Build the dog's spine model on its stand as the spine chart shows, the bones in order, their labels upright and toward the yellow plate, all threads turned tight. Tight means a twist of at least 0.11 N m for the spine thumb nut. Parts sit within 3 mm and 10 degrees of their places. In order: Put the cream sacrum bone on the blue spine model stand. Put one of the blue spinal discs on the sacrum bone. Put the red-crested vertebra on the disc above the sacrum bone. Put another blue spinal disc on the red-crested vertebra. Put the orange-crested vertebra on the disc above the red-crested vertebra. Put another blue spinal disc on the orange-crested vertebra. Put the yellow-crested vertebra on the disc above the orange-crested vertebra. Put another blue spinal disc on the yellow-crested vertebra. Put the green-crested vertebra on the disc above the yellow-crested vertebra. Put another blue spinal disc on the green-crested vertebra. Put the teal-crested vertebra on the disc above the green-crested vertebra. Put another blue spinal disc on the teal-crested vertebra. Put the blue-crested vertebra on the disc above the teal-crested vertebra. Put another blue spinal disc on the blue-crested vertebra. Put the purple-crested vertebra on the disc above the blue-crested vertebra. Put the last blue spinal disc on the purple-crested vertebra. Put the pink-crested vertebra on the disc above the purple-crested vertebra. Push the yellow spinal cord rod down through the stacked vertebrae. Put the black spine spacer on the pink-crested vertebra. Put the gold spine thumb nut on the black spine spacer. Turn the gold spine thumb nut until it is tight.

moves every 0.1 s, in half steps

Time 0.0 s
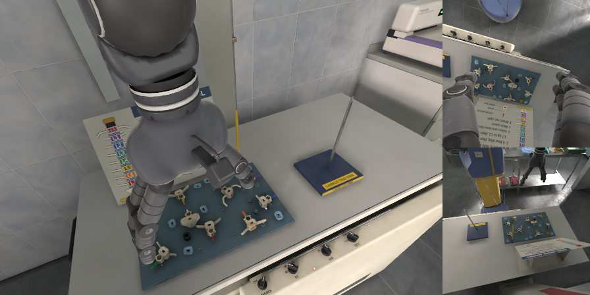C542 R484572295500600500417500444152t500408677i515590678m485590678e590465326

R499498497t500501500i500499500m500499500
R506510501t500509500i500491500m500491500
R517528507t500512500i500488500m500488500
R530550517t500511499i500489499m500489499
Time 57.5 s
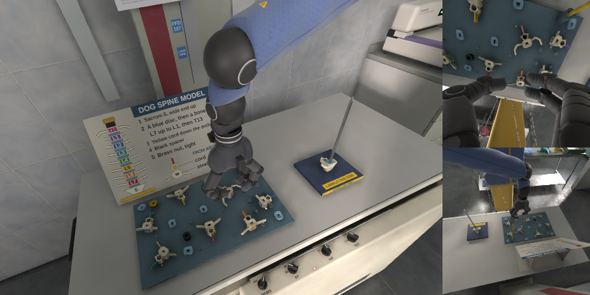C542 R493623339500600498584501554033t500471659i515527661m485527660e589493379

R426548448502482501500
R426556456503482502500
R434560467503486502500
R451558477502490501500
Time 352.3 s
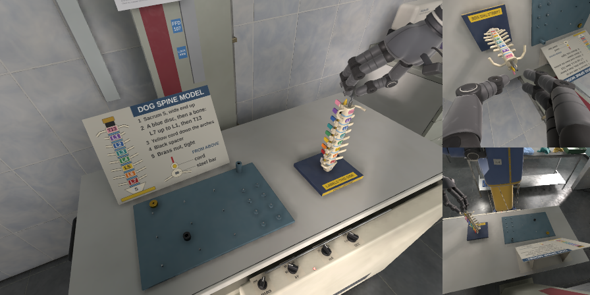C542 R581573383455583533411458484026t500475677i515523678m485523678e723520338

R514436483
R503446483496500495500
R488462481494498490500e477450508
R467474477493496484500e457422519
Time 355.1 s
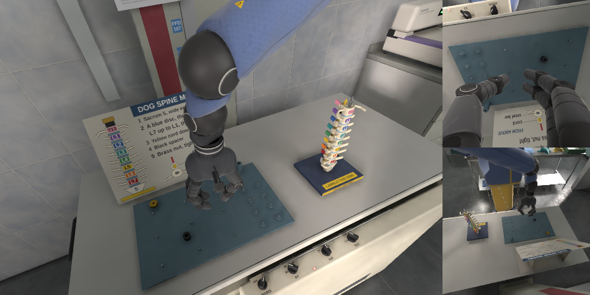C542 R481621333495600503402496481026t500475677i515523678m485523678e576483371

R421552464498498496500e403546488
R423552465498498496500e407546486
R428550466498498496500e415548484
R441542471497498498500e433542485
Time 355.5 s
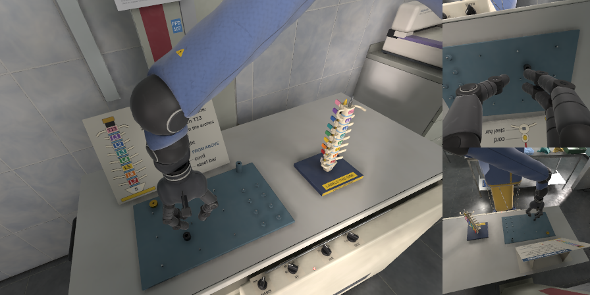C542 R466632326499600501402500479026t500475677i515523678m485523678e555493367

R455534479
R473524487500500500500
R486518492500500500500
R494508494
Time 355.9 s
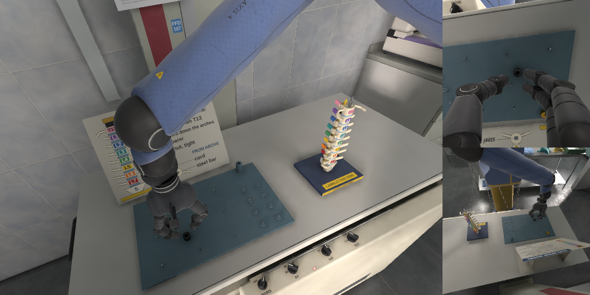C542 R460638324500600500402500479026t500475677i515523678m485523678e547498365

R498502496
hold
hold
R502510497
R502522497
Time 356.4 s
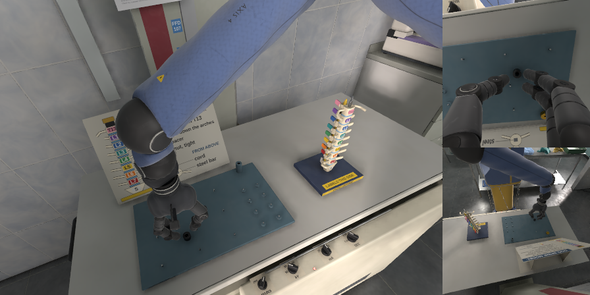C542 R461639324500600500402500479026t500475677i515523678m485523678e547499366

R500530496
R499528497
R499524497
R499522497e492516502
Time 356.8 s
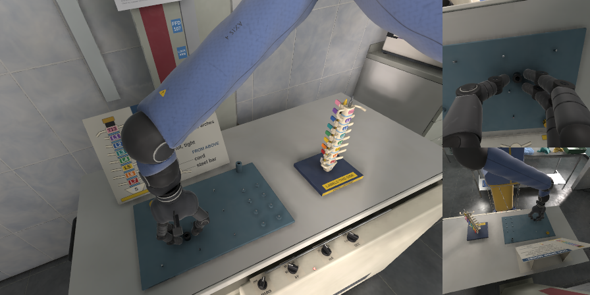C542 R461645323500600500402500479026t500475677i515523678m485523678e545504367

R499516497e493510501
R499508497
hold
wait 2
Rt500505500i500496500m500495500
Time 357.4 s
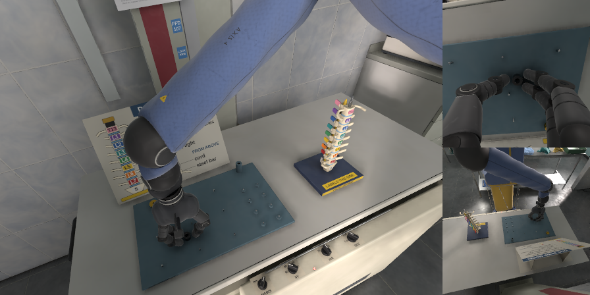C542 R461647323500600500402500479026t500475677i515523678m485523678e544505367

hold
Rt500505500m500494500
Rt500505500i500496500m500494500
Rt500505500i500496500m500495500
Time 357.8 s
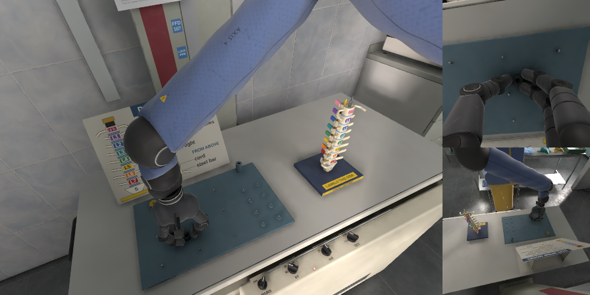C542 R461647323500600500402500479014t500481677i515519678m485517678e544505367

Rt500505500i500496501m500494500
Rt500499500i500496501m500500499
Rt500502499i500499500m500498499
Rt500506498i500498498m500496498
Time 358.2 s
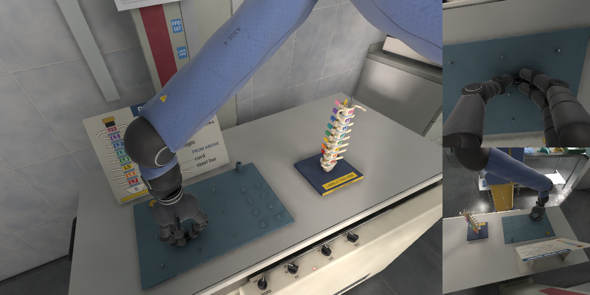C542 R461647323500600500402500479011t500482677i515516679m485516679e544505367

Rt500507497i500498498m500495498
Rt500505498m500496499
hold
Rm500495499
